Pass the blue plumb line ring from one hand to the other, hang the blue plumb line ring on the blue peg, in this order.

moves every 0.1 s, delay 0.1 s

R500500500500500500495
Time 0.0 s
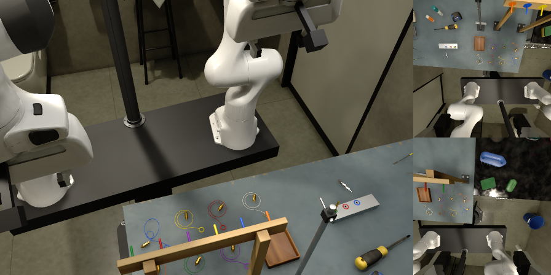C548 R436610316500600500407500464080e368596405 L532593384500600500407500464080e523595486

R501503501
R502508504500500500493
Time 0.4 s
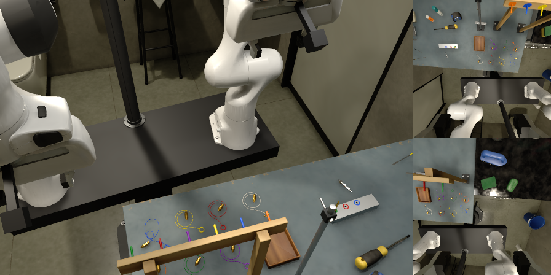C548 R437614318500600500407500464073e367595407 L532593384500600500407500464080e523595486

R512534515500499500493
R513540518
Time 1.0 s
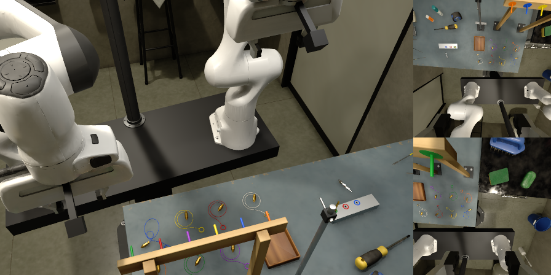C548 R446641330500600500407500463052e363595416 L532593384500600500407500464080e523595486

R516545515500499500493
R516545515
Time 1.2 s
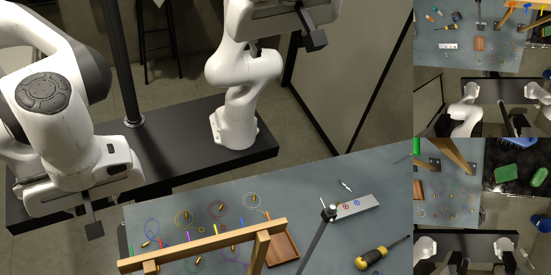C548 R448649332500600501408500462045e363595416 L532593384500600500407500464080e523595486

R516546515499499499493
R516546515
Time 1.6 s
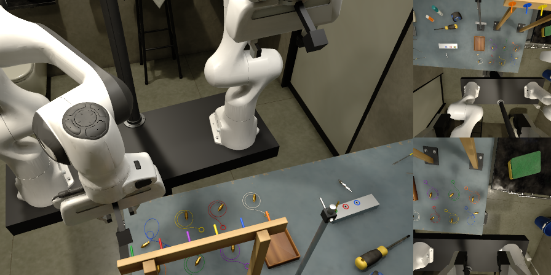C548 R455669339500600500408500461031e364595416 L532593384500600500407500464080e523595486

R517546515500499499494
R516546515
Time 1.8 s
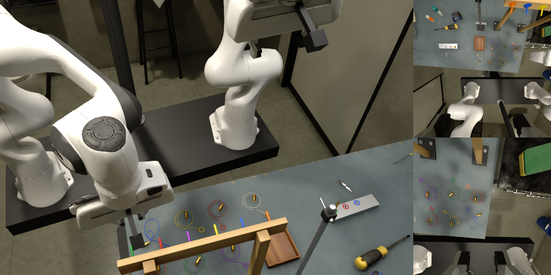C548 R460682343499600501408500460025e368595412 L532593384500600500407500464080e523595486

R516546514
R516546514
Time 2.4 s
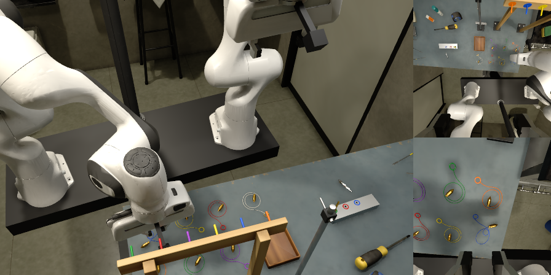C548 R468714352499600500408499460025e381599399 L532593384500600500407500464080e523595486

R505546506
R504539504
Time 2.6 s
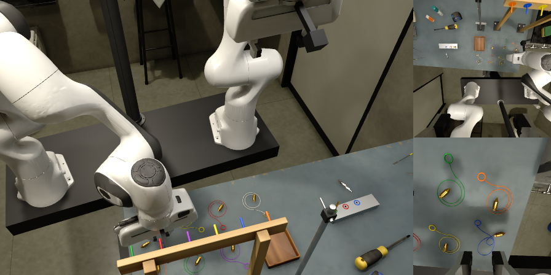C548 R469722353499600501409499459025e384600397 L532593384500600500407500464080e523595486

R504528503
R502518501
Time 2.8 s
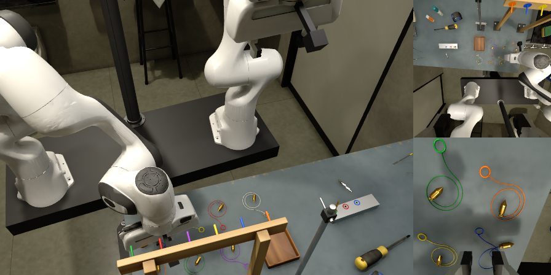C548 R470730354499600500409500459025e388603392 L532593384500600500407500464080e523595486

R501509500
hold
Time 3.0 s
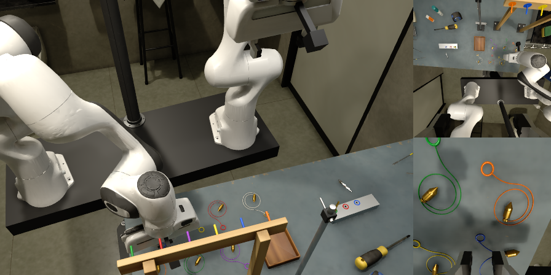C548 R471733354500600500409500459025e391605389 L532593384500600500407500464080e523595486

hold
hold
R500501500
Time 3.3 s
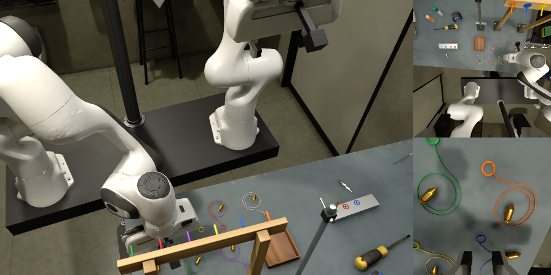C548 R471733354500600500409500459025e391605389 L532593384500600500407500464080e523595486

R501506501
R501512501
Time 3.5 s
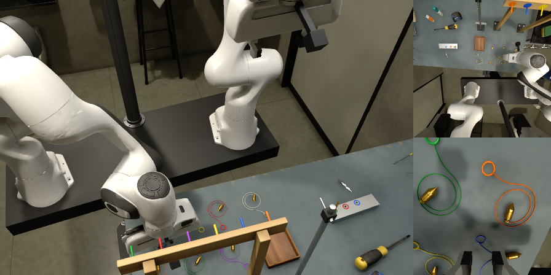C548 R471733354500600500409500459025e391605389 L532593384500600500407500464080e523595486

R501513500
R501510500
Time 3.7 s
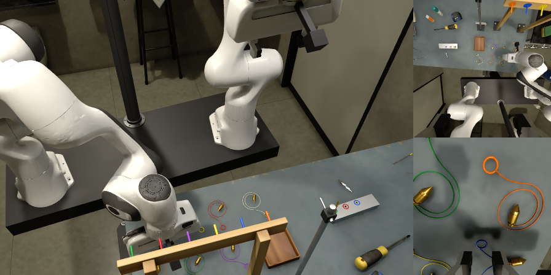C548 R471737354500600500409500459025e392606388 L532593384500600500407500464080e523595486

R500507500
R500504500
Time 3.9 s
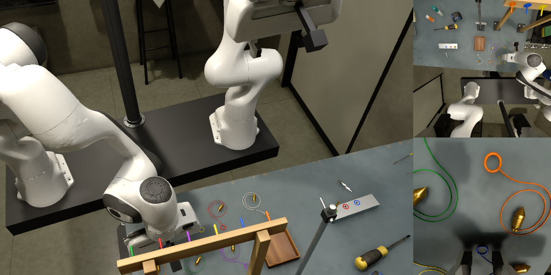C548 R471739354500600500409500459025e394608386 L532593384500600500407500464080e523595486

R500502500
R500502500
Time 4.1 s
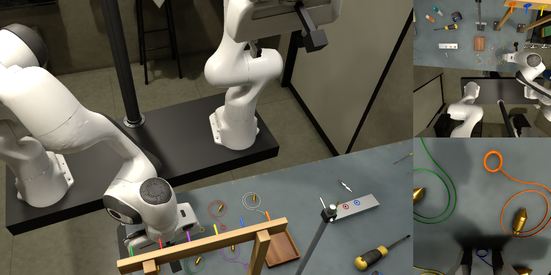C548 R471739354500600500409500459025e394608386 L532593384500600500407500464080e523595486

hold
R500502500
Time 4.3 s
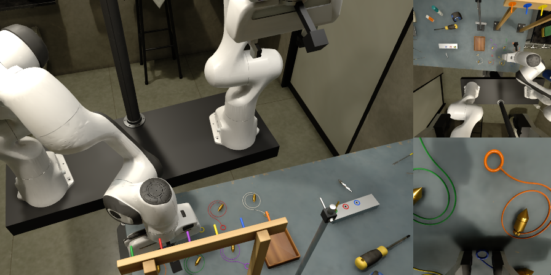C548 R471740354500600500409500459025e394608386 L532593384500600500407500464080e523595486

hold
hold
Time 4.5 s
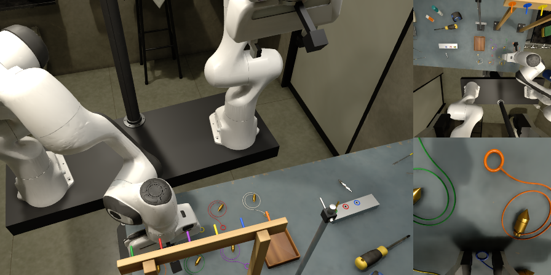C548 R471740354500600500409500459025e394608386 L532593384500600500407500464080e523595486

R500501500
hold
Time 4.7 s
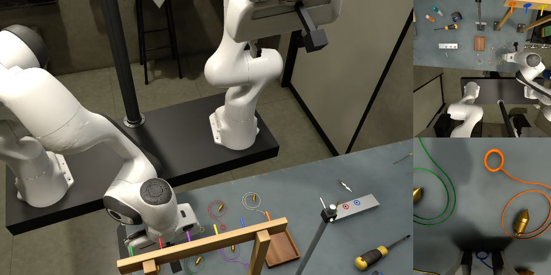C548 R471740354500600500409500459025e394608386 L532593384500600500407500464080e523595486

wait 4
R499500500500500500493
hold
hold
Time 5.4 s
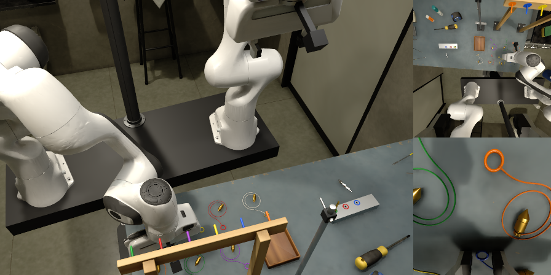C548 R471740354500600500409500459025e394608386 L532593384500600500407500464080e523595486

hold
hold
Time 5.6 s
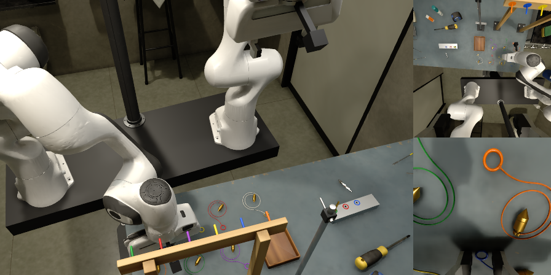C548 R471740354500600500409500459025e394608386 L532593384500600500407500464080e523595486

R500500500500500500493
hold
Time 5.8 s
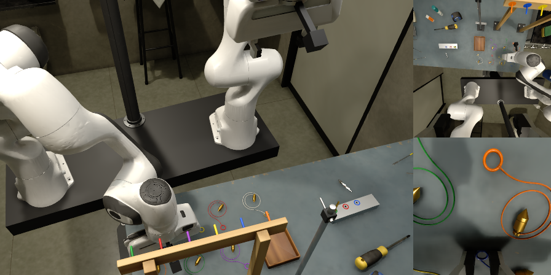C548 R471740354500600500409500459018e394608386 L532593384500600500407500464080e523595486

hold
hold
R500500500500500500494
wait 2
R500496500 L499502500499501500500
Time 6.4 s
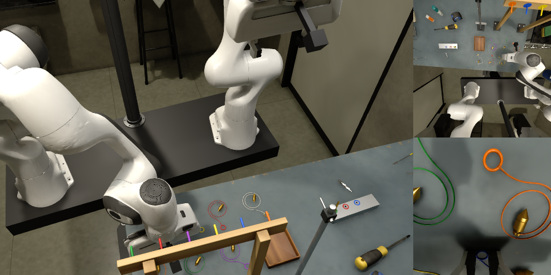C548 R471740354500600500409500459016e394608386 L532593384500600500407500464080e523595486

R500491500 L497504499498502501496
R499482501501500499500 L494507499497504501500
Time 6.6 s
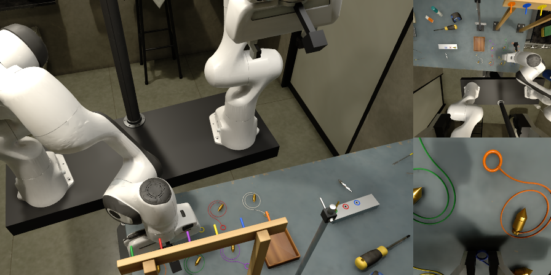C548 R471739354500600500409500459016e394608386 L532594384500600499406500465080e523595486

R498474500501500497500 L492511498495506501493
R496464501502499495500 L488515498493508502500
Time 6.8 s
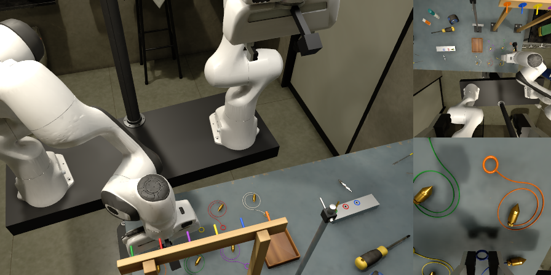C548 R471732354503600501409503459016e390605390 L530597383499600496405497469080e522596490

R493457502504499494500 L486518498492510503500
R492452502506499492500 L483522496490512503493
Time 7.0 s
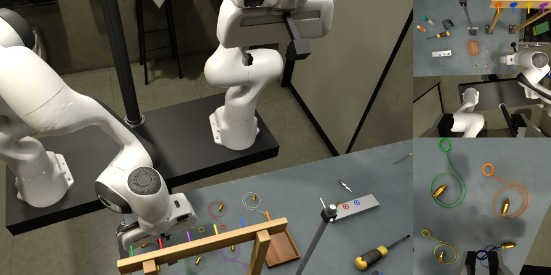C548 R470725355506600502409507458016e387603392 L527600383497600491403495475073e522596493

R491451502507499490500 L482524496489513504500
R490449503506499490500 L481524497489513504494
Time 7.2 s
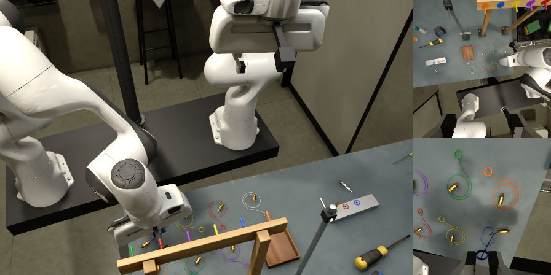C548 R467712355516598508411518458016e377597404 L523606381492598483401490488066e521598501

R490448502506499490500 L481524496488513504500
R489448502507498489500 L480524496488513504494
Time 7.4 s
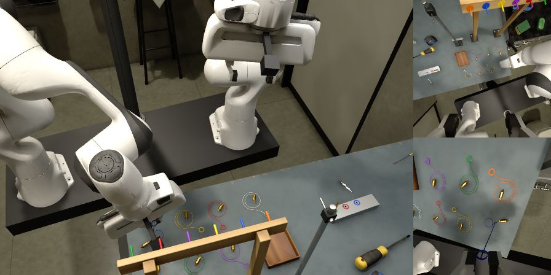C548 R465700355523596512413527458016e370596413 L518612380487596476401486499060e522600506

R490449502507498489500 L481524496488513503500
R490449502507498489500 L481525496488513503494
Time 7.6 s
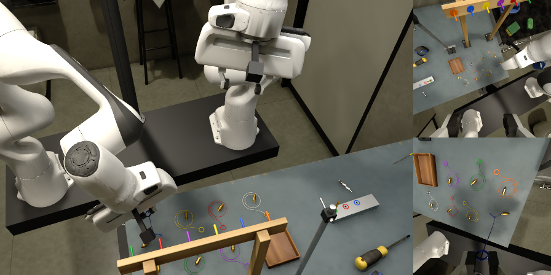C548 R463692356530594517416534458016e367595416 L515616380483594471401485507054e522601509

R491449503507498489500 L481525496489513504500
R494453503508498488500 L481524496489513504494
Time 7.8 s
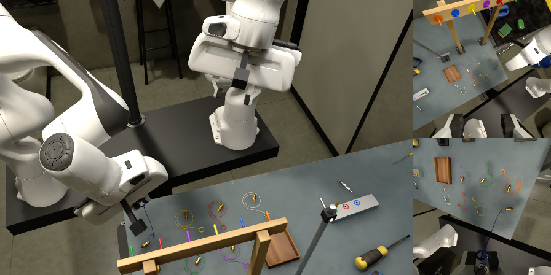C548 R461681356538590521420543459016e361595422 L511621379478591465403484519048e523602513

R497459502508498487500 L481524496488513504500
R502465502508498486500 L481524497488513504493
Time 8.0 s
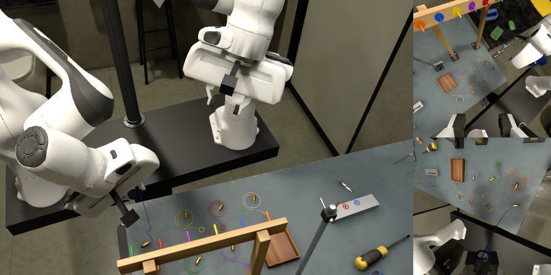C548 R460671357546585527425553461016e357596426 L507627377472587460406483530042e525603515

R506471503509498486500 L481524496489513504500
R510478503509498485500 L481523495489513504493
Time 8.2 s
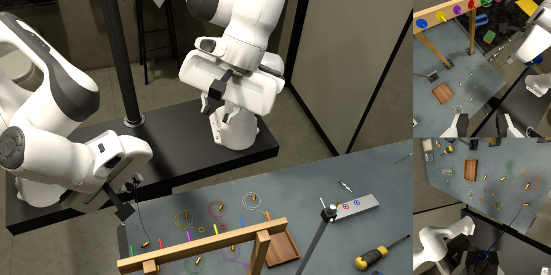C548 R461662358556576534433565464016e353596427 L502633376463582456412484544035e530604518

R513481503509498484500 L480521494489513504500
R514483504509498484500 L479517493489513504500
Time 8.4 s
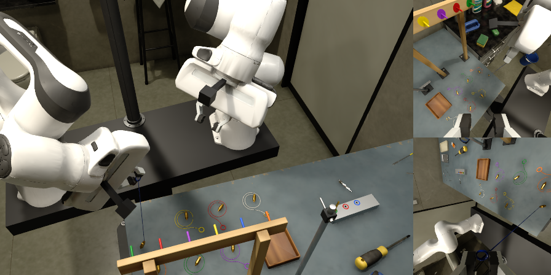C548 R463659358562569538440573467016e353596426 L498637375458578454416486552028e532604517

R514483504509498485500 L479515491489513504500
R513483504509498484500 L479512490489513504500
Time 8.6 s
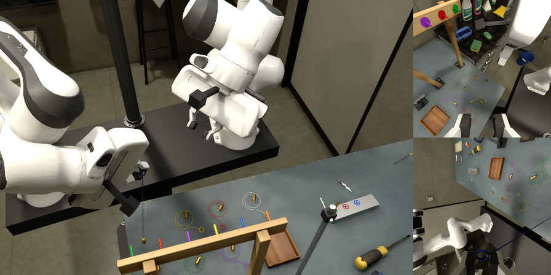C548 R467654360570555545452583473016e353596423 L492641373450572452424489564028e538603514

R514483504509498484500 L480508489490513504500
R513483503509498485500 L480506489491511503500
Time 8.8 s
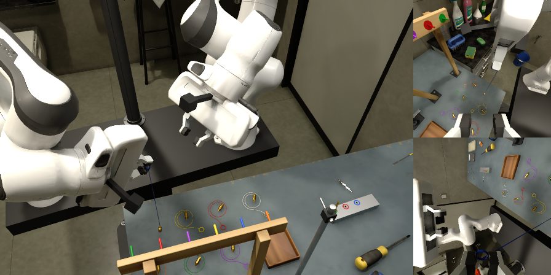C548 R469651361574546549460589477016e353596422 L489643371444567451429492570028e540603511

R512483503508498485500 L482504489492510503500
R510486502507499487500 L485502491493508503500
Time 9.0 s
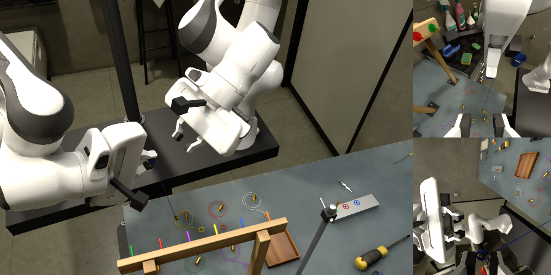C548 R472646362579531553474595483016e355595419 L484644368438562452437496578028e544601504

R509489502506499490500 L490502492495506502500
R506492502504499493500 L493501496496505502500
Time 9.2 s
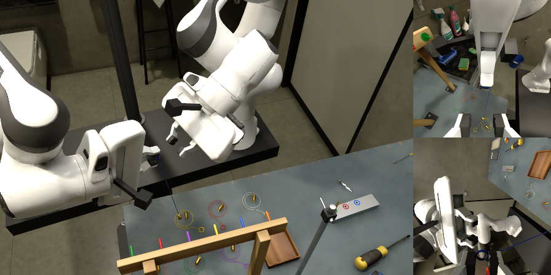C548 R475643362580522555481597488016e355595418 L481645366434559453441499581028e546600500

R503496501502500495500 L495501497
R501498500 L498501499499501500500
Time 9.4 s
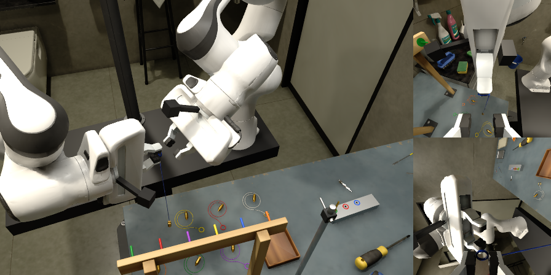C548 R475642362581519556484598489016e356595417 L480645365433558454443500582028e546600499

hold
R500500500
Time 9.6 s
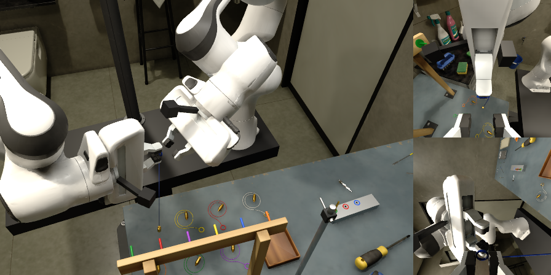C548 R475642362581517555486598490016e356595417 L480645365433558454443500582028e546599498

hold
L499500500
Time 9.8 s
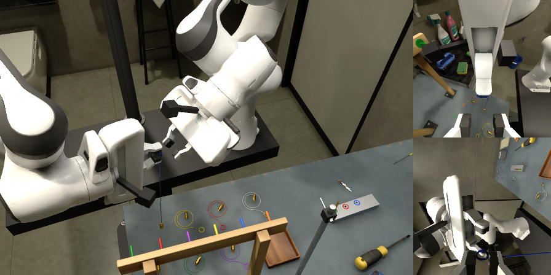C548 R475642362581518555486598490016e356595417 L480645365433558454443500582028e546599498

L497499499
L494498497
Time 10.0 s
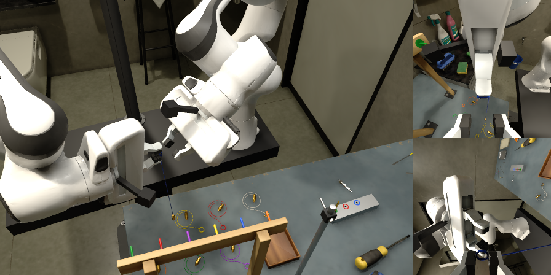C548 R475642363581518555486598490016e356595417 L480645365433558454443500582028e546599498

L492497495
L491497494
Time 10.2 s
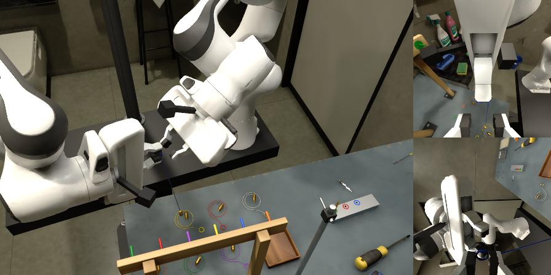C548 R475642363581518555486598490016e356595417 L478644364433558454443500582028e546599497

L492498495
L494499497
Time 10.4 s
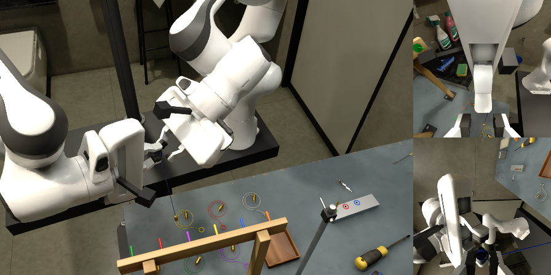C548 R475642363581518555486598490016e356595417 L476644363433558454443500582028e545598496

hold
hold
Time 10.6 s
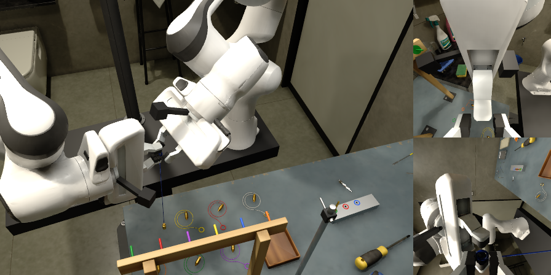C548 R475642363581518555486598490016e356595417 L475643362433558454443500582028e544598495

L500500499500500501493
hold
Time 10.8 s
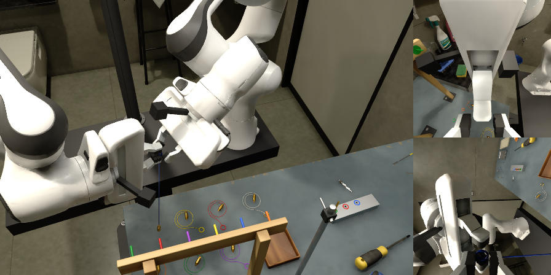C548 R475642363581518555486598490016e356595417 L475643362432557454443500582028e544598494

hold
hold
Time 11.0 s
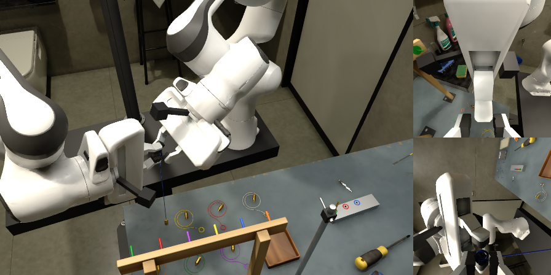C548 R475642362581518555486598490016e356595417 L475643362432557454443500582028e544598494

L500500501500500500493
hold
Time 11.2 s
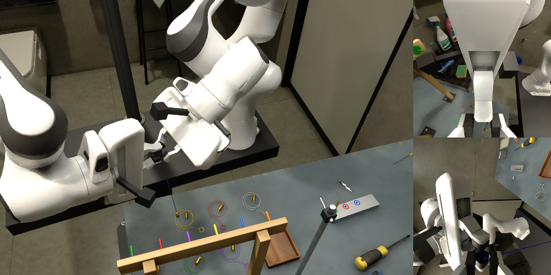C548 R475642362581518555486598490016e356595417 L475643362432557454443500582016e544598494

L500500500500500500494
hold
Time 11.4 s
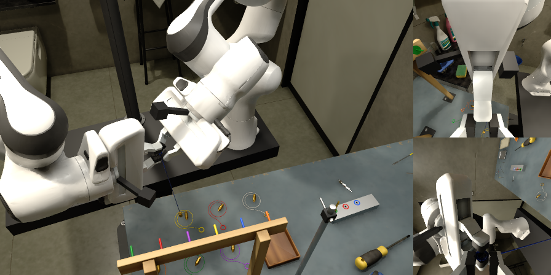C548 R475642363581518555486598490016e356595417 L475643362432557454443500582016e544598494

L500500500500500500494
hold
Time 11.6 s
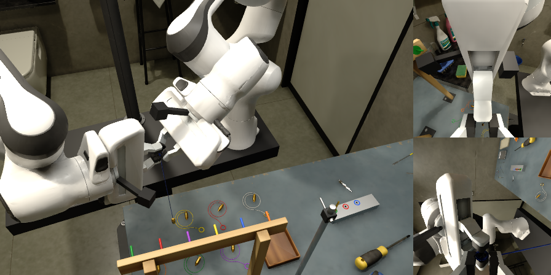C548 R475642362581518555486598490016e356595417 L475643362432557454443500582016e544598494

hold
R500500500501500500524
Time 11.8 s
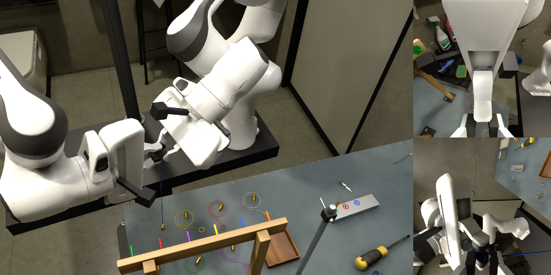C548 R475642362581518555486598490016e356595417 L475643362432557454443500582016e544598494

hold
R500500500500500500500
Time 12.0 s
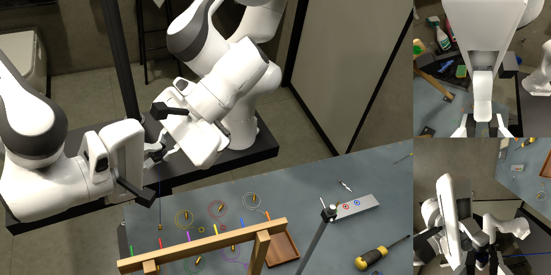C548 R475642363581517556486598490016e356595417 L475643362432557454443499582016e544598494

hold
hold
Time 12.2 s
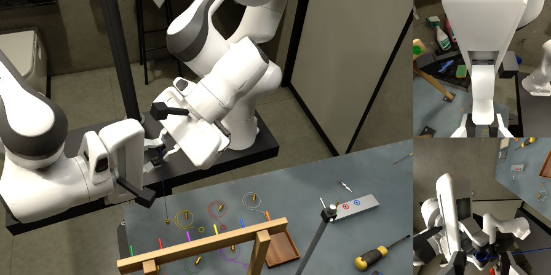C548 R475642363581517556486598490040e356595417 L475643362432557454443500582016e544598494

hold
R499500499 L501500500
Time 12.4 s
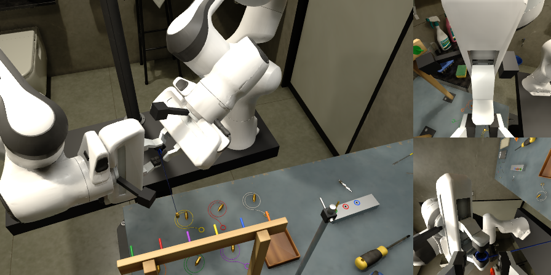C548 R475642363581517556486598490040e356595417 L475643362432557454443500582016e544598494

R496499497 L502500499500499499500
R491498494 L503500497501497499500
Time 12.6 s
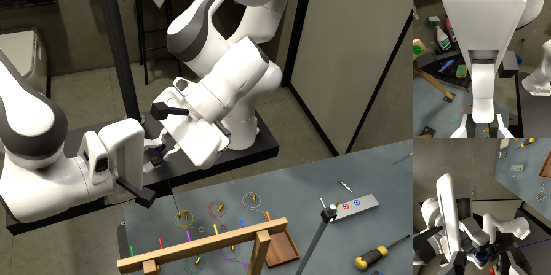C548 R475642362581517556486598490040e356595417 L476643362432557453443500582016e544598494

R485497491 L504500496501495500500
R480496487 L507500494502493500500
